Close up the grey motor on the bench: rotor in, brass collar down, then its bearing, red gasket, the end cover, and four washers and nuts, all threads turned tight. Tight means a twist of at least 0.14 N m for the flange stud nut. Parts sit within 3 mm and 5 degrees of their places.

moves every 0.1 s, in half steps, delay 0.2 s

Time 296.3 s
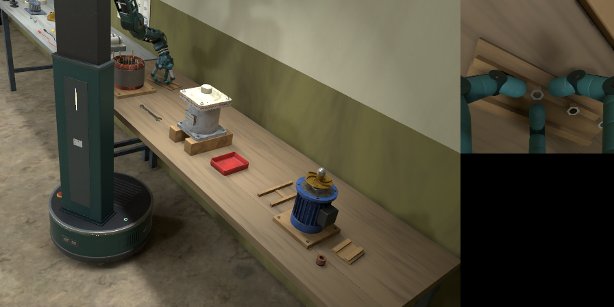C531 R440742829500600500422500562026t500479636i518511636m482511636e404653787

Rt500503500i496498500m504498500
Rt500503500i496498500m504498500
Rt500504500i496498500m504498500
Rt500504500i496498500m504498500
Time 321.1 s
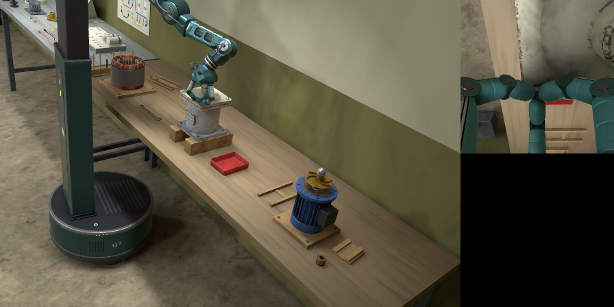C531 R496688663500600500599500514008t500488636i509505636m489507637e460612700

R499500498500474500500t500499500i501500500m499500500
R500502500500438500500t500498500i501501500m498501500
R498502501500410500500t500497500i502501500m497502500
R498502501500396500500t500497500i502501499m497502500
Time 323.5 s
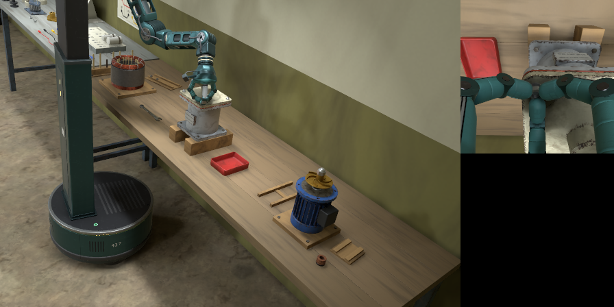C531 R496688663500600501494499600009t500485637i510506638m489506638e439640715

R500500500500612500500
R500500500498608501500
R500500500501598502500
R499502498500590500500m517489484
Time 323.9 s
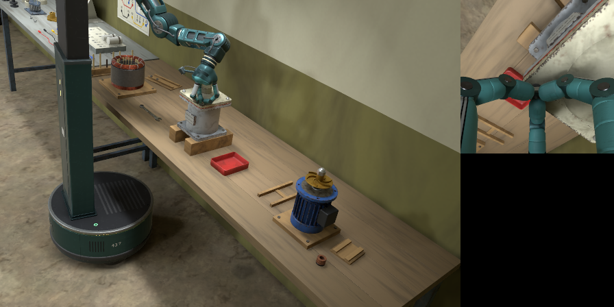C531 R496688663501600501570499571008t500487636i509505636m489506637e451628709

R497500500500562500500
R497500500500528500500
hold
hold
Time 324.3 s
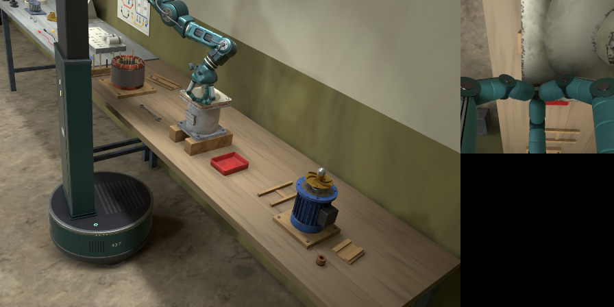C531 R496688663500600500599500517008t500487636i510505636m489506637e460613701

R497500500500496500500t500511493i487492489m516490486
R497500500500488500500t500505497i494496495m508495494
R498500501500458500500t500499500i499500500m501500500
R498500501500424500500i501501500m499501500
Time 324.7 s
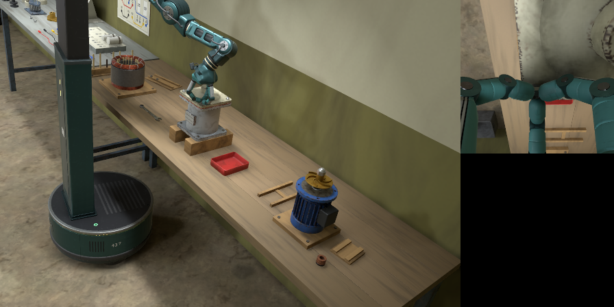C531 R496688663500600500599500514008t500487636i510505636m489506637e460612700

R498502501499404498500t500498500i502501500m498501500
R498502501499394498500t500497500i502501500m497501500
R500502500500388500500t500496500i503502500m497502500
R500502500500388500500t500496500m497502500
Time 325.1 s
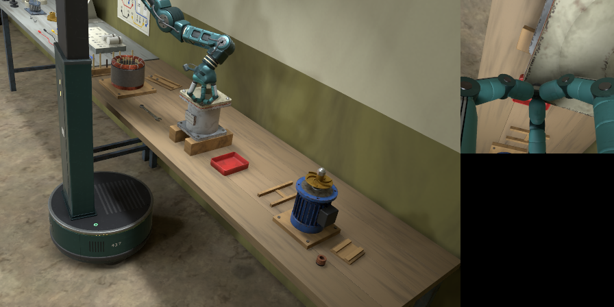C531 R496688663500600501582499557010t500486636i511506636m488507637e454624707

R500500500499388498500t500499500i503502500
R497500500499388498500m499500499
R497500500499390498500
R497500500499390498500
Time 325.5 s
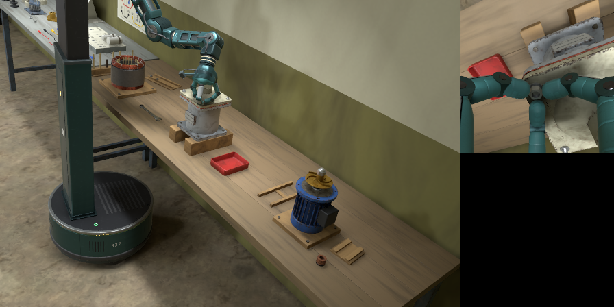C531 R496688663500600502512498599018t500482636i513508636m485509637e442637714

R499500498499418498500
R500500497499464498500
R502500499499492498500
hold
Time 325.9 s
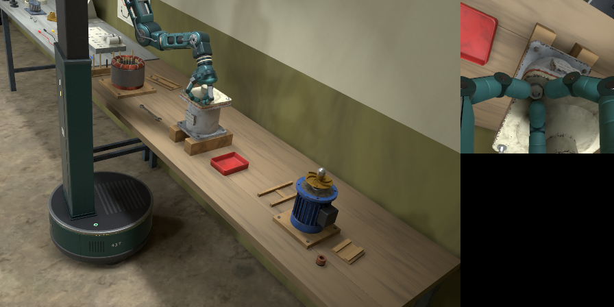C531 R496688663500600501441499581018t500483636i515509636m485509636e433643715

hold
R498500501501528502500
R497500502501568502500
R501500502500596500500
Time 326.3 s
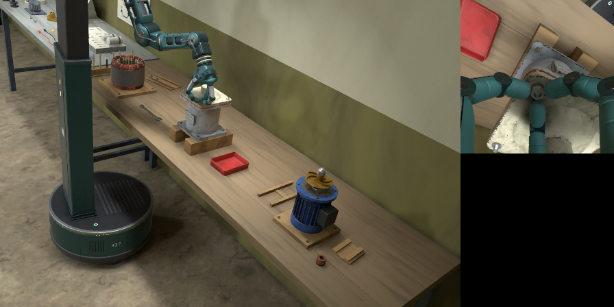C531 R496688663500600500438500579018t500483636i515509636m485509636e432643715

R502500499500604500500
R502500499498578501500
R502500499498534501500
hold
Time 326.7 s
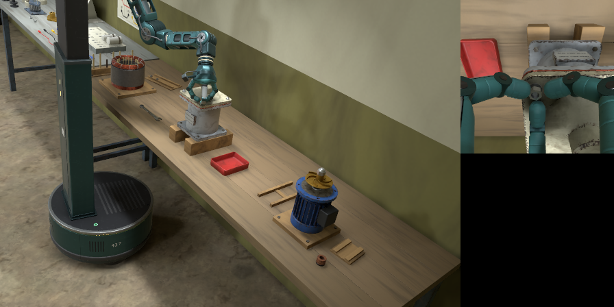C531 R496689663500600501496499600018t500483636i515509636m485509636e439639715

R498498501
R498498501500500500500
R501500502500502500500t500505500i496498500m504498500
R501502502500504500500
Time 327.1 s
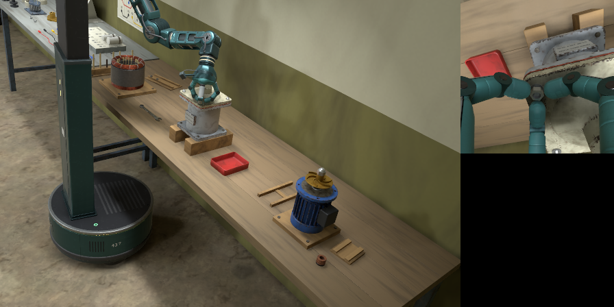C531 R496689663500600500512500599018t500483636i515509636m485509636e442638714

R500502500500532500500i496498500m504498500
R500500500503578500500t500499500i496497500m504498500
R501500502501606502500i496498500m501500500
R501500502498614501500t500500499i499500499
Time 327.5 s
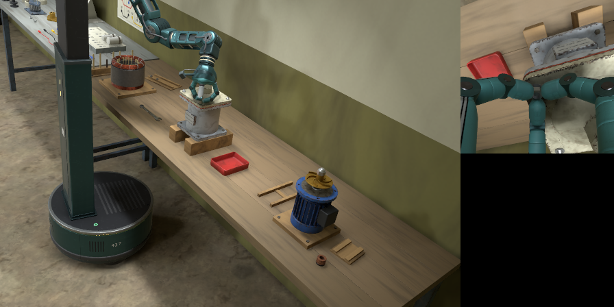C531 R496689663500600500522500598011t500487636i512507636m488507636e443637714

R500500500498606501500t500506497i494496495m507496495
R499500498500592500500t500511493i489493489m513492489
R499500498500580500500t500513492i485491487m517490486
R499500498500556500500m517490485
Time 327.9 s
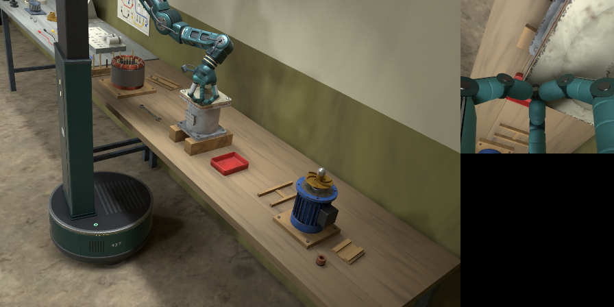C531 R496689663500600500580500560010t500485636i510506637m488507637e455623706

Rt500511493i486492488m516490486
Rt500510493i487492489m515491487
R500500500500500500500t500508495i489494492m512492490
Ri490494492
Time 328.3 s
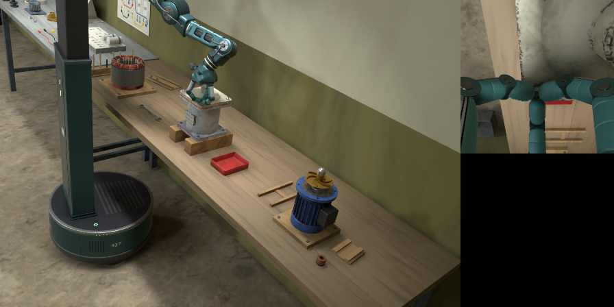C531 R496689663500600500599500514008t500488635i510506636m489507637e460612700

hold
hold
Rm512492490
hold
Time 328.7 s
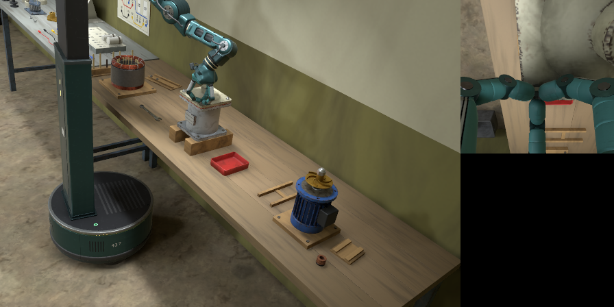C531 R496688663500600500599500514008t500488636i510506636m489507637e460612700

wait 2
R500500500500498500500t500505497i493496495m508495494
R502500499500490500500t500501499i498499499m502499499
R502500499500462500500t500499500i501500500m499500500
R500500500500432500500t500498500i501501500m498501500
R500502500500412500500t500498500i502501500m497502500
R500502500500398500500t500497500i502501500m497502500
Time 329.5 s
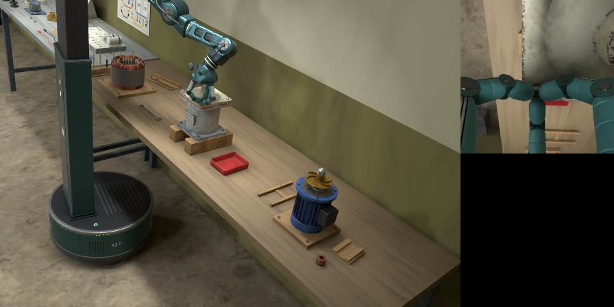C531 R496688663500600500597500526009t500487636i510506636m489506636e459615702

R500502500500392500500t500497500i503502500
R498502501499388498500
R498500501499388498500t500499500
R497498500499390498500i502501500
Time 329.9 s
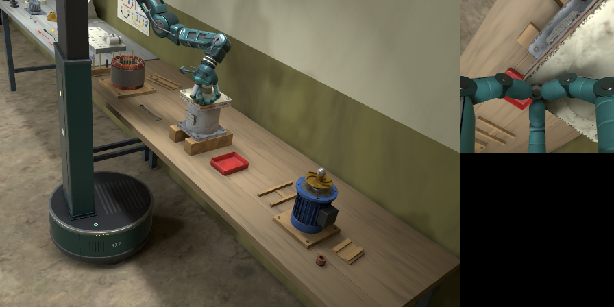C531 R496689663500600501555499583015t500484636i512507636m486508637e449631710

R499500498499390498500t500500501
R499500498500390500500
R499500498499410498500
R499500498499454498500
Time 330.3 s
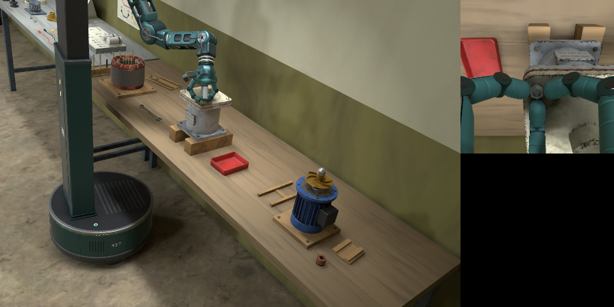C531 R496689663500600501475499597018t500483636i515508636m485509637e437641715

hold
R500500500500498500500
hold
hold
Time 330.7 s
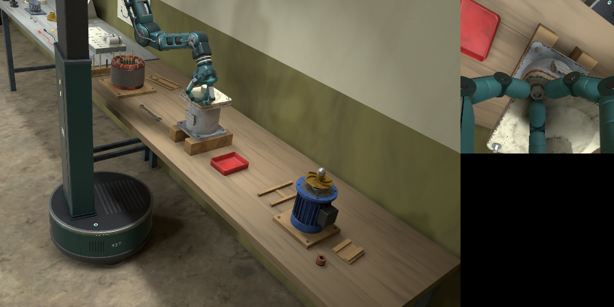C531 R496689663500600500439500579018t500483636i515509636m485509637e433643715

R498500501500504500500t500505500i496498500m504497500
R498500501500512500500
R500500503501548502500t500505500i496498500m505497500
R501500502501588502500t500499500i496498500m505497500
